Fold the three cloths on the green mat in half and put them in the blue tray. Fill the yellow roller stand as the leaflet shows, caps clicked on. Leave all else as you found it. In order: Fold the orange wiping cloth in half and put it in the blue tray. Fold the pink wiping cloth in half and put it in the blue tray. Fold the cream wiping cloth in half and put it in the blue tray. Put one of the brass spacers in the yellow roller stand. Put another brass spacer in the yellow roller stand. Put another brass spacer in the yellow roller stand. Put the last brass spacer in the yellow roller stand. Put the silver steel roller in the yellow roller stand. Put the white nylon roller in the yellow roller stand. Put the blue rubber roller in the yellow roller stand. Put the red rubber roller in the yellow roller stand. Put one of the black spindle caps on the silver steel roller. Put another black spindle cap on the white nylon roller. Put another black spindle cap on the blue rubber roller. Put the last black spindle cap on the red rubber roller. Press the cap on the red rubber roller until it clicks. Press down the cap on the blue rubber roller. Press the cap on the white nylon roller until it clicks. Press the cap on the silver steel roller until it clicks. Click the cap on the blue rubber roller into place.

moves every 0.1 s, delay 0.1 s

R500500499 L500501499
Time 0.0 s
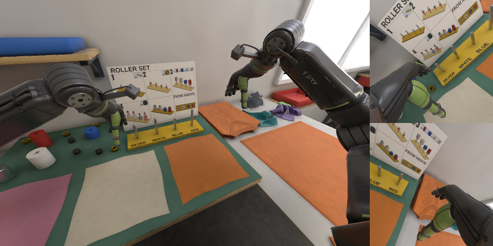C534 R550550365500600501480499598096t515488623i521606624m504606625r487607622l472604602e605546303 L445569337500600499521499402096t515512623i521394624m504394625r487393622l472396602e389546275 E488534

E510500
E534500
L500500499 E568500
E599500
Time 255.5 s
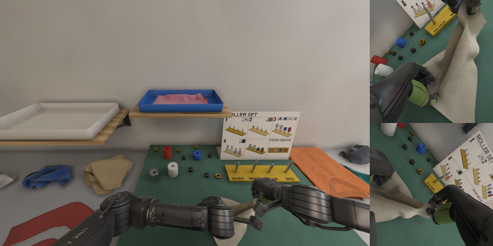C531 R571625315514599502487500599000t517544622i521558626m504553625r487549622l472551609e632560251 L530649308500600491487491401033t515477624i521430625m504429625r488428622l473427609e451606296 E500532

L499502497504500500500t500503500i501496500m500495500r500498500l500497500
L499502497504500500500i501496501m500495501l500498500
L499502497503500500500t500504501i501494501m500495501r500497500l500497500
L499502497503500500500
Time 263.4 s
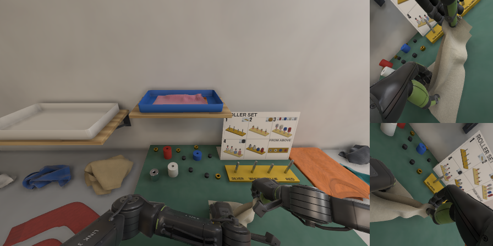C531 R571625315514599502487500599000t517544622i521558626m504553625r487549622l472551609e632560251 L536648304500600502489502401038t515480624i521427625m504427625r488427622l472425609e459607294 E500532

hold
hold
hold
L499501500t500498500r500505500l500505500
Lt501491499i500504500m500502500
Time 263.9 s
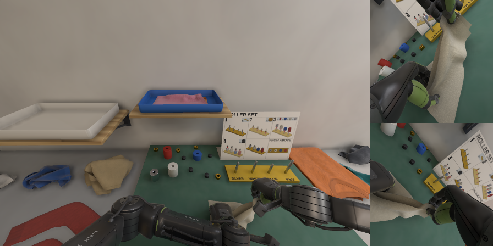C531 R571625315514599502487500599000t517544622i521558626m504553624r487549622l472551609e632560251 L536649304500600502489502401037t515479624i521427625m504427625r488428622l472426609e459607294 E500532

L499500500t500498500i500501500m500501500
Lt501490498i500505499m500504499r500502500l500502500
Lt501482495i500510498m500506498r500502500l500502500
Lt502475492i500514497m500508498r500502500
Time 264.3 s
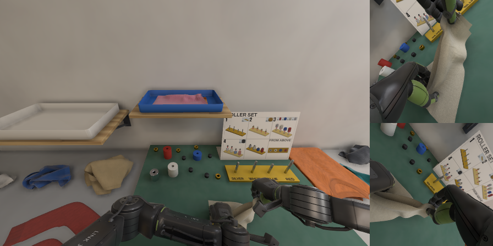C531 R571625315514599502487500599000t517544622i521558626m504553624r487549622l472551609e632560251 L536649304500600502489502401020t516467622i521433624m504431624r488432622l472430609e459607294 E500532

L499501500t503474489i499516496m501509498r500503500l501503500
Lt502484494m501508499r500504500l501505500
L499500500t501490496m500506499r500505500l500505500
L499500500t501492497i500510497r500505500l500504500
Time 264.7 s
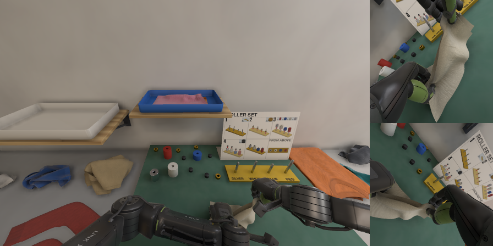C531 R571625315514599502487500599000t517544622i521558626m504553625r487549622l472551609e632560251 L536649304500600502489502401000t517453618i520439624m504438623r488437622l473435609e459607294 E500532

Lt501492497m500505499r500504500l500504500
L500501500t501493497i500510497r500503500
L500501501t502485493i499515495m500507498l500502500
Lt502483492i499516495m500508498r500502500l500502500
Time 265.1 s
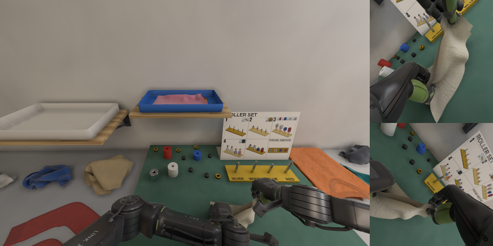C531 R571625315514599502487500599000t517544622i521558626m504553624r487549622l472551609e632560251 L536649305500600502489502401000t517454619i521439624m504440624r488441622l473439609e459607294 E500532

L499500500
Lt502485493i500515495r500502500l500502500
Lt501487494i500514495r500503500l500502500
Lt501491497i500512496m501506498l500502500
Lt500495499i500509497m501505498
Lt500497500i500508498m500504499l500501500
Lt499500500i500507498r500502499
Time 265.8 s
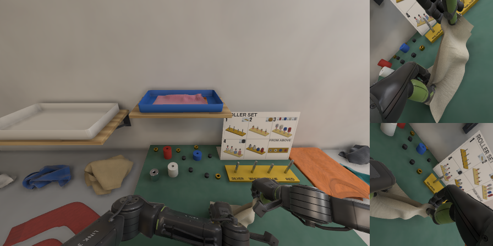C531 R571625315514599502487500599000t517544622i521558626m504553624r487549622l472551609e632560251 L536649305500600502489502401000t517456621i521440625m504441625r488444622l472443609e459607294 E500532

Lt501487494i500513495m500507497l500501500
Lt503473485i499520491m501511495
Lt504468480i499523489m501512494
hold
hold
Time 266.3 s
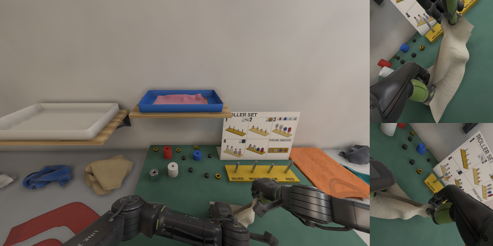C531 R571625315514599502487500599000t517544622i521558626m504553624r487549622l472551609e632560251 L536649305500600502489502401000t515455621i517440625m504442625r488445622l472444609e459607294 E500532

Lm500513494r500502500l500501500
Lt506469480i503525489
Lm501513494
L498499499
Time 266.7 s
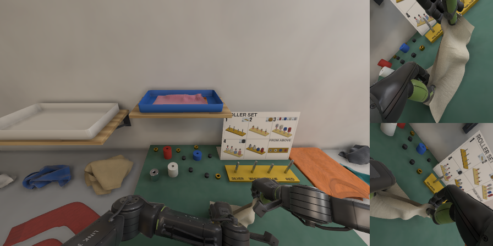C531 R571625315514599502487500599000t517544622i521558626m504553624r487549622l472551609e632560251 L536649305500600502489502401000t516454621i519440625m503442625r488446622l472445609e459607294 E500532

L497497500501501500500t505468480l500501500
L497495500
L497493500500501499500m501514494
L496492500500502499500
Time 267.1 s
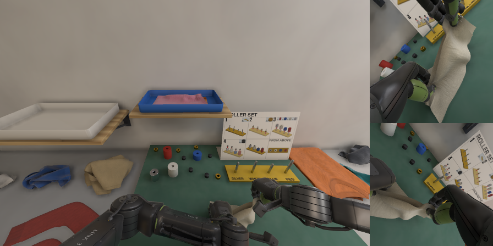C531 R571625315514599502487500599000t517544622i521558626m504553625r487549622l472551609e632560251 L536646305500600503487503401000t516454621i520440625m504441626r487446622l472446609e458606295 E500532

L496492500500502500500r500502499e496494506
L496492500m501514493
L496492501500501500500
L497494500500502500500
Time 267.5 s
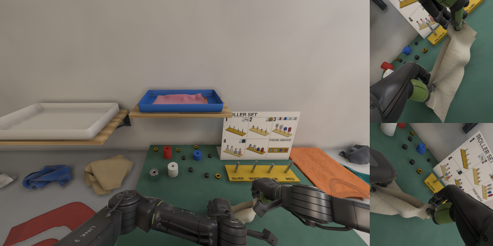C531 R571625315514599502487500599000t517544622i521558626m504553624r487549622l472551609e632560250 L534642306500600503485503401000t516454621i520440625m504442626r487446622l472446609e456604297 E500532

L497496499
hold
L499499500
hold
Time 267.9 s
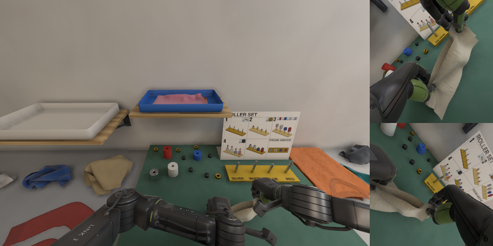C531 R571625315514599502487500599000t517544622i521558626m504553625r487549622l472551609e632560250 L534641306500600503484503401000t516454621i520440625m504442626r487446622l472446609e456603297 E500532

hold
hold
hold
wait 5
R499499500500499501500 L498496501500501500500
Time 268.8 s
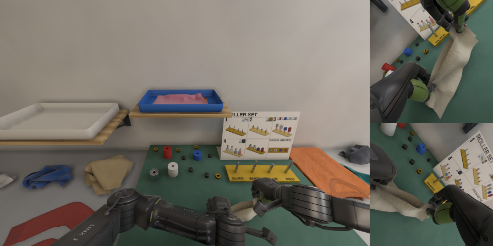C531 R571625315514599502487500599000t517544622i521558626m504553625r487549622l472551609e632560250 L534641306500600503484503401000t516454621i520440625m504442626r487446622l472446609e456603297 E500532

R499497502500498502500 L496491503500502500500
R499495503500498502500 L494487505500503500500
R499495503500498503500 L492484506500504500500
R499494503500498503500 L492483507500503500500
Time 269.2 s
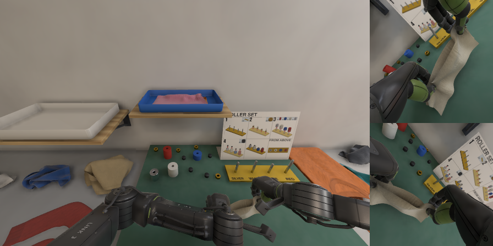C531 R571623316511599502484499599000t517544622i521558626m504553625r487549622l473551609e633560248 L532637308500600503480503402000t516454621i520440625m504442626r487446622l472446609e453600299 E500532

R499493503500498503500 L493483507500503500500
R499493503500498502500 L493483508500503500500e492488507
R498493503500497502500 L493483508500503500500e491487508
R498492503500497502500 L493484508500503500500
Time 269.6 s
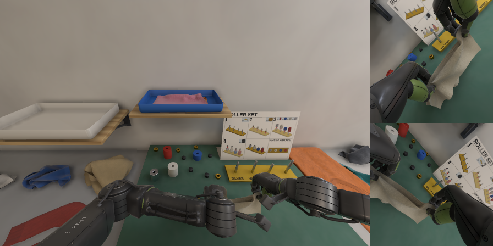C531 R570620318507600503481499598000t517544622i521558626m504553625r487549622l472551609e633559247 L529629311500600503475503403000t516454621i520440625m504442626r487446622l472446609e449596302 E500532

R497492503500498502500 L492484508500503500500
R497491503501498502500 L493483508500503500500
R496491504501498502500 L493484508500502500500
R496491504500498502500 L493484509501502500500
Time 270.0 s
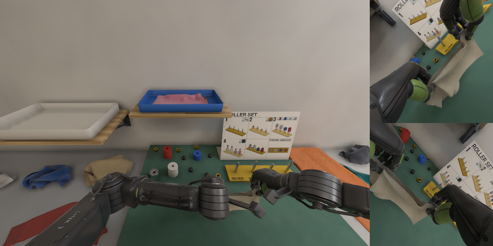C531 R570616319503600503477497597000t517544622i521559626m504553624r487549622l472551609e633558246 L527621315500600503471503404000t516454621i520440625m504442626r487447622l472446609e446592305 E500532

R495491504500497501500 L492484509501502500500
R495490504500497501500 L492484509500502500500
R495490503500498502500 L493485509500502500500
R496492502 L494488508e493486505
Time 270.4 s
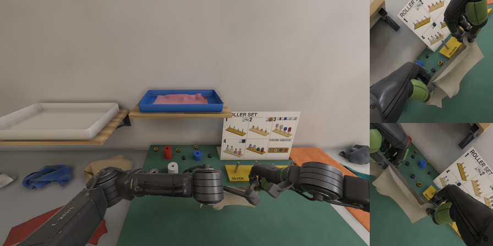C531 R567612321501600503473497596000t517544622i521559626m504553624r487549622l472551609e633558247 L524614319500600503468503405000t517454621i520440625m504442626r487447622l472446609e443588306 E500532

R497495501501499500500 L496492505501501500500e494485505
R499498501501499500500 L497496502
L498499500500500500500
R500500499
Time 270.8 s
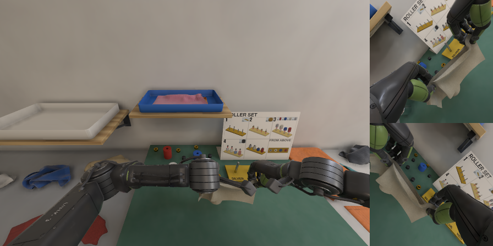C531 R566610322499600504472496596000t517544622i521559626m504553624r487549622l472551609e633557248 L523611322500600504466504406000t517454621i520440625m504442626r487447622l472446609e442584308 E500532

hold
hold
hold
hold
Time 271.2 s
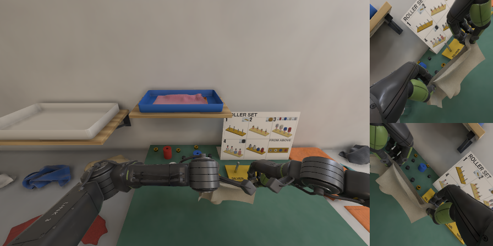C531 R566610322499600504472496596000t517544622i521559626m504553624r487549622l472551609e633557248 L523611322500600504466503406000t517454621i520440625m504442626r487447622l472446609e442584308 E500532

hold
R495495499 L495498499500500499500
R490488500 L490494500500500498500
R484481501 L486490501500500498500e484490502
R481477502500501500500 L484488501500500498500e482483503
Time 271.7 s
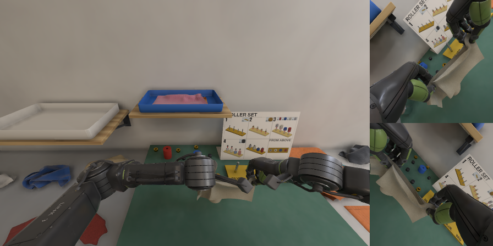C531 R563604323499600504472496596000t517544622i521559626m504553624r487549622l472551609e632556252 L520608322502600504466504406000t517454621i520440625m504442626r487447622l472446609e438582308 E500532

R479475502e492485522 L484487501500500497500e481486501
R480475502500501500500 L484487501500500497500e481492499
R480474502500501499500 L484487501500500497500e482494498
R480475501499501499500 L485487501500500497500
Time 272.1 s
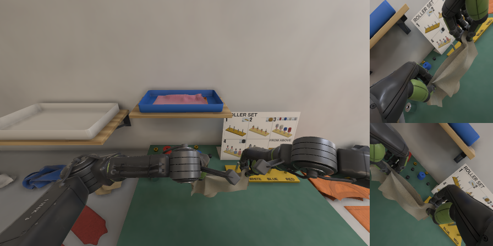C531 R554593324500600504474496596000t517544622i521559626m504553624r487549622l473551609e628550261 L513602323506600504467506406000t516454621i520440625m504442626r487447622l472446609e430577308 E500532

R480474502500501500500 L484487502500500497500
R480475502 L484487501500500498500
R480475502500501500500 L484487501500500498500
R480475501 L484487501500500497500
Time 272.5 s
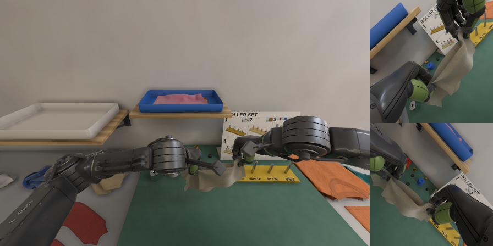C531 R546582325500600504475496597000t517544622i521559626m504553624r487549622l473551609e623543270 L507596324510599504467507406000t516454621i520440625m504442626r487447622l472446609e422576306 E500532

R480475502500501500500 L484487501
R481476502 L485487501500500498500
R485481501500501500500 L488490501500500498500
R490487500 L492494500
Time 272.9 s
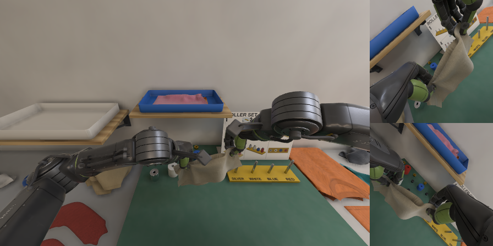C531 R538571326500600503477497597000t517544622i521559626m504553624r487549622l473551609e617536277 L501590325513599504467508406000t516454621i520440625m504442626r487447622l472446609e416574304 E500532

R495494499 L497497499500500499500
R498498499 L499499499
hold
hold
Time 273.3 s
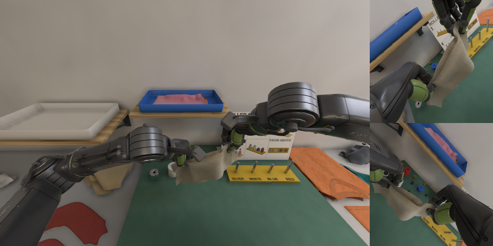C531 R536570326500600503477497597000t517544622i521559626m504553624r487549622l473551609e615535278 L500589325514599504467508406000t516454621i520440625m504442626r487447622l472446609e415574304 E500532

hold
hold
R500501498 L500501498
R501501498
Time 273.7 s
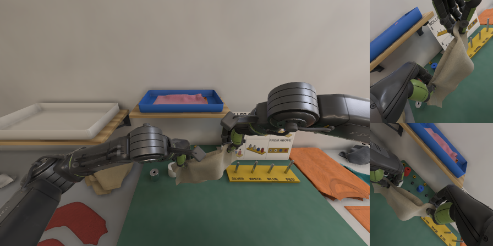C531 R536570326500600503477497597000t517544622i521559626m504553624r487549622l473551609e615535278 L500590325514599504467508406000t516454621i520440625m504442626r487447622l472446609e415574304 E500532

L500501498
hold
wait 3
Lt504470482i500524490m501513494r500501500l500499500
Lt502486493i500512495m501503497r500492501l499491501
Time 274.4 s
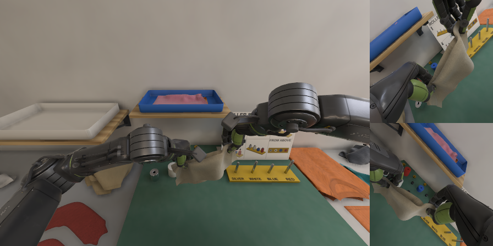C531 R537570326500600503477497597000t517544622i521559626m504553624r487549622l473551609e615535278 L500590325514599504467508406000t516454621i519440625m504442626r487447622l472446609e415574304 E500532

Lt500514503i502492500m500488500r500485501l499481501
Lt500530503i503481500m500485499r500475500l500478500
Lt499534503i502479500m500482500l500486500
Lt499521501i501488500l501490499
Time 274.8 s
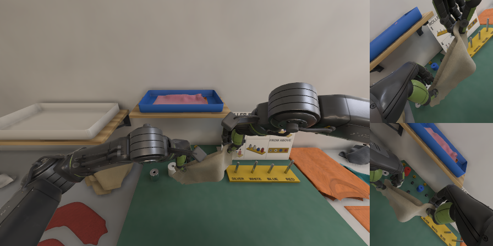C531 R537570326500600503477497597000t517544622i521559626m504553624r487549622l473551609e615535278 L500590325514599504467508406039t516479624i521424625m504426625r487423622l471423610e415574304 E500532

Lt499507500r500497499l501495499
hold
hold
hold
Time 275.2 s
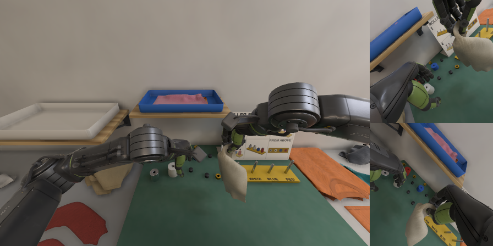C531 R537570326500600503477497597000t517544622i521559626m504553624r487549622l473551609e615535278 L500590325514599504467508406051t515486624i521420625m504421625r487420621l472418609e415574304 E500532

hold
hold
hold
hold
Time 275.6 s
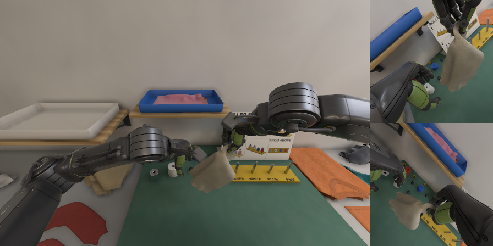C531 R537570326500600503477497597000t517544622i521559626m504553624r487549622l473551609e615535278 L500590325514599504467508406051t515486624i521420625m504421625r487420621l472418609e415574304 E500532

hold
hold
R496499498500501500500 L492501497500500497500i500499500m500499500r500499500l500499500
R493497498500502500500 L484501496499499493500t500502500i500498500m500497500r500497500l500497500
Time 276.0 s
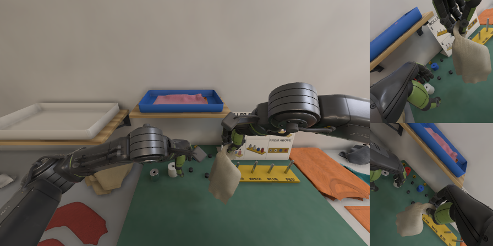C531 R536570326500600503477497597000t517544622i521559626m504553624r487549622l472551609e615535278 L499590325516599503467508406051t515486624i521420625m504420625r487420621l472418609e413575303 E500532

R490495498501503500500 L476501495499498489500
R490494498500504500500e491489505 L473501495499497488500t500503500i500497500m500497500r500497500l500497500
R490495498500503500500 L474501494499497487500
R491495498500502500500 L478501494500498487500t500503500i500497500m500498500r500497500l500498500
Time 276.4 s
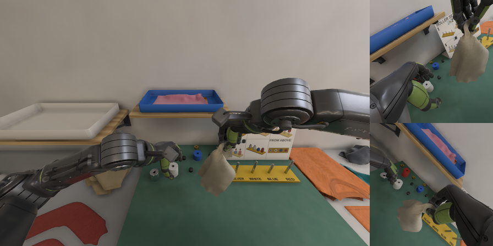C531 R532567326500600504482496598000t517544622i521559626m504553624r487549622l473551609e611531281 L489590323533594503473512405057t515489624i521417625m504417625r487417621l472414609e398580292 E500532

R493496498500502500500 L484501495499498487500
R494497498500502500500 L489502495499499487500t500502500i500498500m500498500r500498500l500498500
R495498498 L491505495499499487500
R495497498500501500500 L491508495499498487500t500502500i500498500m500498500r500498500e479505469
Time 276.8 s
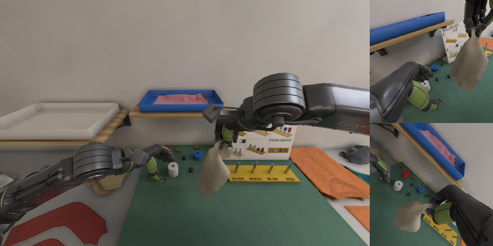C531 R529566325500600503484497599000t517544622i521559626m504553624r487549622l473551609e608529283 L484590321551586502478516404061t515491624i521415625m504415625r487414621l472411609e386585278 E500532

R495497498 L492511496499498487500
R495498499501501500500 L493514496499499487500t500502500m500498500l500499500
R495499499 L494516496498499487500
R496499498500501500500 L495518496498499487500t500502500i500499500m500498500r500498500l500499500
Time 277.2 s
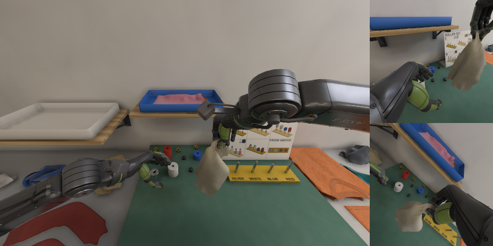C531 R527564325500600504486496599000t517544622i521559626m504553624r487549622l473551609e606527284 L482595319567575502483517403065t515493624i521413625m504413625r487413621l472410609e379587264 E500532

R497499498 L495521497499499486500m500499500
R498499499500501500500 L496522497499499486500t500502500i500498500m500499500l501499499
R498499499 L497523497499499487500m500499500
R498500499 L497524498499500488500r500499500l500498499
